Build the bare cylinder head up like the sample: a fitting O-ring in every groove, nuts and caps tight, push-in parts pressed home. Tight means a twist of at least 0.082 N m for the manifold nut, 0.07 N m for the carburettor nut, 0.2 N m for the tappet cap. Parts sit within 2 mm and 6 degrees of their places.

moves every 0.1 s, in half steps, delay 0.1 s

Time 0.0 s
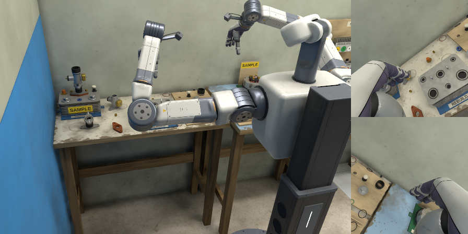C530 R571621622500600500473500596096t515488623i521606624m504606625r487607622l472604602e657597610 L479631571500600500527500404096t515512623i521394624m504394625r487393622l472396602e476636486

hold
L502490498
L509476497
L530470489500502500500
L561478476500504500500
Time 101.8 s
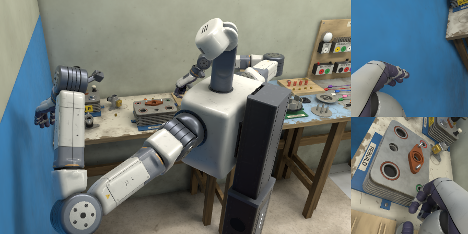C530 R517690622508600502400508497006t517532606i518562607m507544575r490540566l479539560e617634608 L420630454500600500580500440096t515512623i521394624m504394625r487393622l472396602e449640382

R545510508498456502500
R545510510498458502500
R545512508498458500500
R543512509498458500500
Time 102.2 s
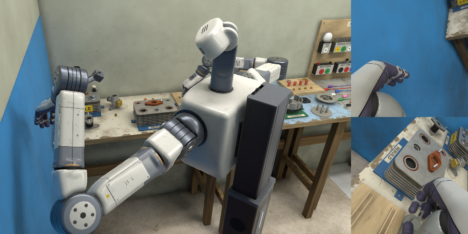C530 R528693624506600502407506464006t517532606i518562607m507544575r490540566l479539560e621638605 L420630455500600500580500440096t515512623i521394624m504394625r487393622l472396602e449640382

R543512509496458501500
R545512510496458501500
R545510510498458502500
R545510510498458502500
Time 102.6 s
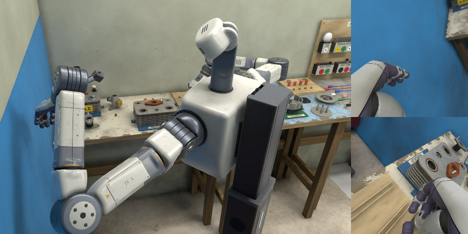C530 R535695626505600501419504441006t517532606i518562607m507544575r490540566l479539560e622638604 L420631455500600500580500440096t515512623i521394624m504394625r487393622l472396602e449640382

R543510509498458502500
R543512507498458500500
R543512507500458500500
R543512507498458502500
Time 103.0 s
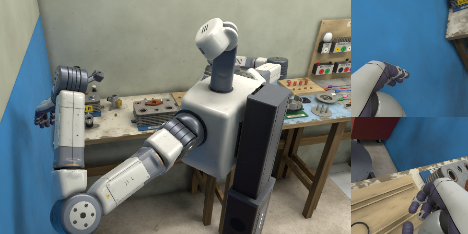C530 R544697627503600501440502420006t517532606i518562607m507544575r490540566l479539560e621638605 L420631455500600500580500440096t515512623i521394624m504394625r487393622l472396602e449640382

R543512509498458502500
R541516509498458502500
R541518509500458500500
R537520508500462500500
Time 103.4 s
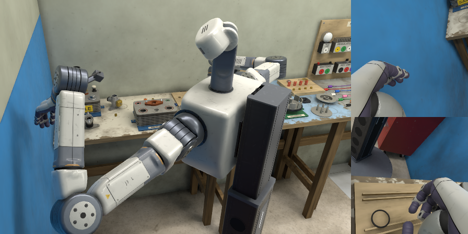C530 R553700629501600500466500406006t517532606i518562607m507544575r490540566l479539560e620637606 L420630455500600500580500440096t515512623i521394624m504394625r487393622l472396602e449640382

R530522505500466502500
R520522503500472502500
R510520502500478500500
R504514501500486500500
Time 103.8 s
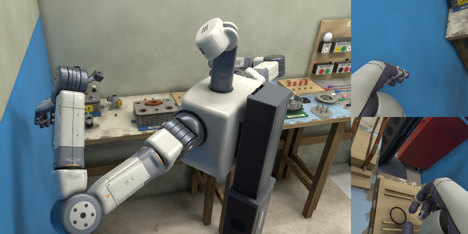C530 R558704630500600500487500401006t517532606i518562607m507544575r490540566l479539560e618636607 L420630455500600500580500440096t515512623i521394624m504394625r487393622l472396602e449640382

R502506500
hold
hold
hold
R500512500
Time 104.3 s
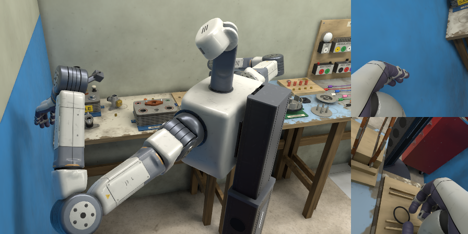C530 R559705630500600500492500400006t517532606i518562607m507544575r490540566l479539560e617635608 L420630454500600500580500440096t515512623i521394624m504394625r487393622l472396602e449640382

R500526500
R500532500
R500530500
R500524500
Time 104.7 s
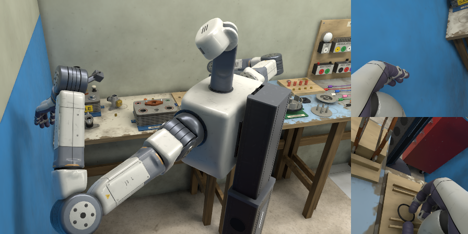C530 R559710630500600500492500400006t517532606i518562607m507544575r490540566l479539560e616635609 L420631455500600500580500440096t515512623i521394624m504394625r487393622l472396602e449640382

R500516500
R500508500
hold
hold
Rt500504501i500496501
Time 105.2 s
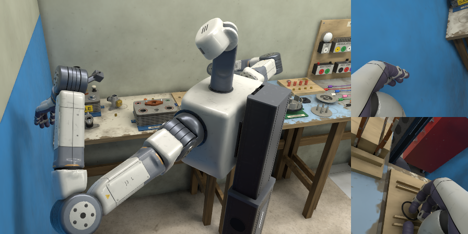C530 R559713630500600500492500400005t517533606i518562607m507544575r490540566l479539560e615634610 L420631454500600500580500440096t515512623i521394624m504394625r487393622l472396602e449640382

hold
Ri500495500
Ri501494500
Rt500501500
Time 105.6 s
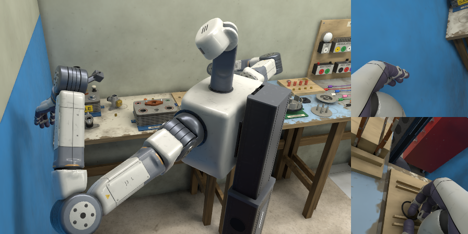C530 R559713630500600500492500400000t517536606i518558608m507544575r490540566l479539560e615634610 L420631454500600500580500440096t515512623i521394624m504394625r487393622l472396602e449640382

Rt500501500i501495499
Rt500498500i500498499r500500499
Rt501500499i501497497m500500497r500500497l500500498
Rt501501499i501496497l501500497
Rt501503499i501495497m500500497r500500497
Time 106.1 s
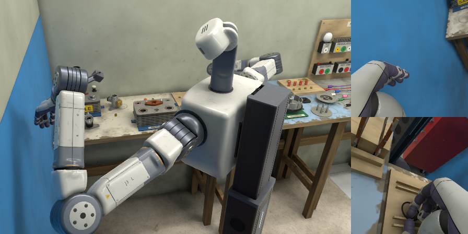C530 R559713630500600500492500400000t518537605i519554607m507544573r490540565l478539559e615634609 L420631454500600500580500440096t515512623i521394624m504394625r487393622l472396602e449640382

Rt500502500i500497499m500500497r500500497l501501497
Rm500500497r500500497
Rt500500501i500500501m500500497r500500497l500500498
Rm500500497r500501498l500501498
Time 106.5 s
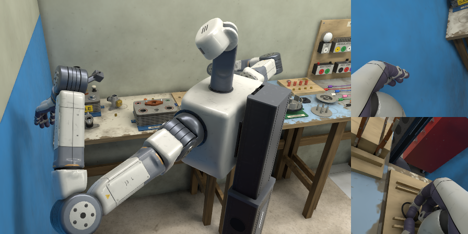C530 R559713630500600500492500400000t518537605i519551607m507544569r490540561l479540555e615634610 L420631454500600500580500440096t515512623i521394624m504394625r487393622l472396602e449640382

R500498500t500501500i500499500l500501499
R500492500t500502500
R500486500
R500480500i500498499m500500501r499500501l500500501
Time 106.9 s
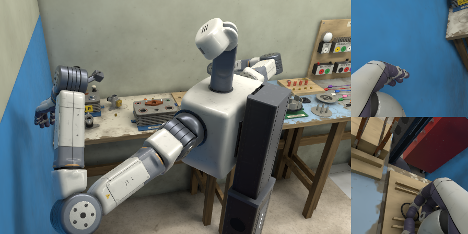C530 R559712630500600500492500400000t518538605i519551607m507544567r491541560l479541554e615634609 L420631455500600500580500440096t515512623i521394624m504394625r487393622l472396602e449640382

R500476500
R500476500
R500480500
hold
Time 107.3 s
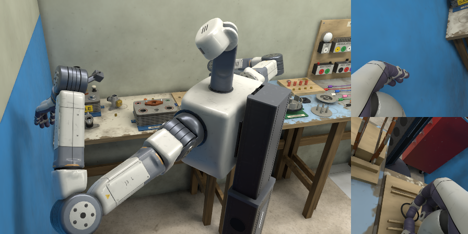C530 R559707630500600500492500400000t518538606i519552608m507544568r490541561l478541555e617635608 L420630455500600500580500440096t515512623i521394624m504394625r487393622l472396602e449640382

hold
hold
R494488499500502500500
R482474497
R461464493500504500500
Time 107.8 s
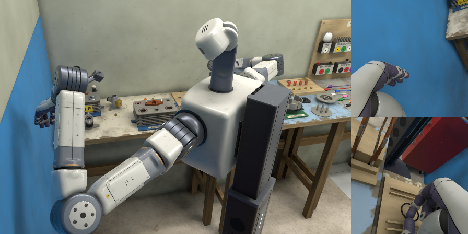C530 R558706630500600500491500400000t518538606i519552608m507544568r490541561l478541555e617635608 L420631455500600500580500440096t515512623i521394624m504394625r487393622l472396602e449640382

R439462489
R415464487500504500500
R397466486500506500500
R387468483500508500500
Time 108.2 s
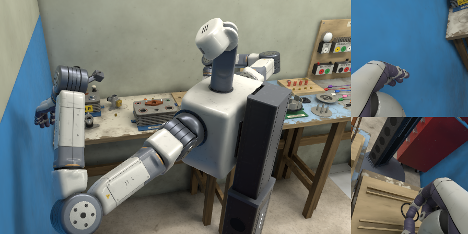C530 R547698628500600500489500401000t518538606i519552608m507544568r490541561l478541555e612633612 L420630454500600500580500440096t515512623i521394624m504394625r487393622l472396602e449640382

R387470483500508500500
R385470482500506500500
R385468482500506502500
R385468482500506502500
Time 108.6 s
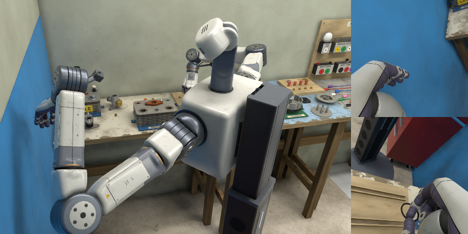C530 R521691624501600500484500401000t518538606i519551608m507544568r490541561l478541555e591626620 L420630455500600500580500440096t515512623i521394624m504394625r487393622l472396602e449640382

R385468482500506502500
R383470482500506500500
R385474482500508500500
R391486483500506500500
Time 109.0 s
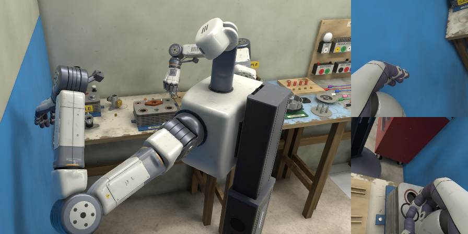C530 R501685621500600500480500402000t518538606i519551608m507544568r490541561l478541555e577623623 L420630455500600500580500440096t515512623i521394624m504394625r487393622l472396602e449640382

R397500486500506502500
R425526489
R456544495502504502500i501497498e458510497
R484546497t500502499i501496498m500500499r500501499
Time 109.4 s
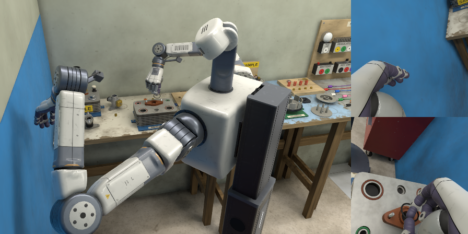C530 R479687618501600500476500403000t518538606i519551608m507544568r490541561l478541555e557624623 L419631454500600500580500440096t515512623i521394624m504394625r487393622l472396602e449640382

R498532500t500501500i501497499
R502520500500500500500m499500500
R500514500
Rt500503499i500497498m500500501
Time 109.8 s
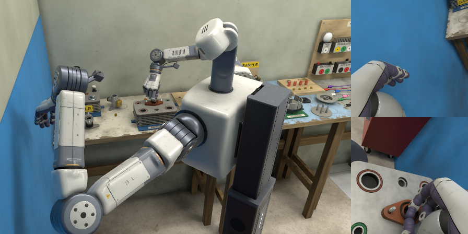C530 R479693618500600500475500403000t518538606i520551608m507544567r490542560l478541555e556626623 L420630455500600500580500440096t515512623i521394624m504394625r487393622l472396602e449640382

R500504500
hold
hold
R500500500
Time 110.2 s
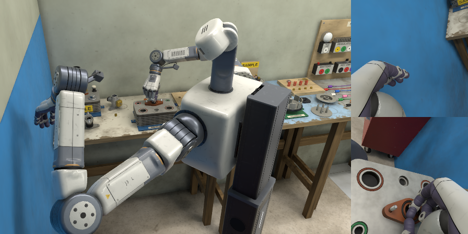C530 R478694618500600500475500403000t517538606i519551608m507544568r490542560l478541555e556626623 L420630454500600500580500440096t515512623i521394624m504394625r487393622l472396602e449640382

R498500498
hold
Rt500502499i500498498r500500501
Rt500501500i500499500r500500501
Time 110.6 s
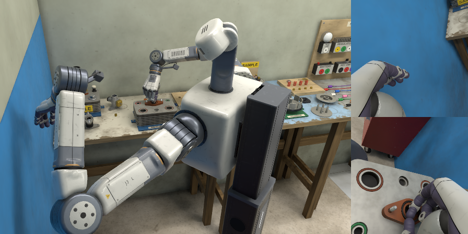C530 R478694618500600500475500403000t517538606i519551608m507544568r490542560l478541555e556626623 L420631455500600500580500440096t515512623i521394624m504394625r487393622l472396602e449640382

Rt500499500i500501500r500500499
Rt500496500i500503500r500500499
Rt500494501i499505500
Rt500496500i499509500m500500502r500500502l500500502
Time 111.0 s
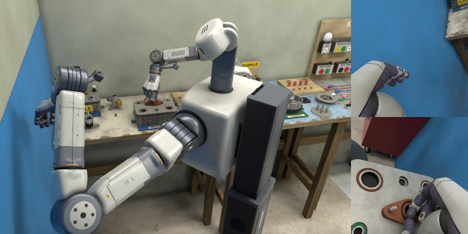C530 R478694618500600500475500403000t517537606i519552608m507544568r490542560l478541555e556626623 L420631455500600500580500440096t515512623i521394624m504394625r487393622l472396602e449640382

Rt500499500m500499504r500500503l501498503
Rr500501503
R500498500m500499503r500500502l501499503
R500488500m500500502r500500502l500500502
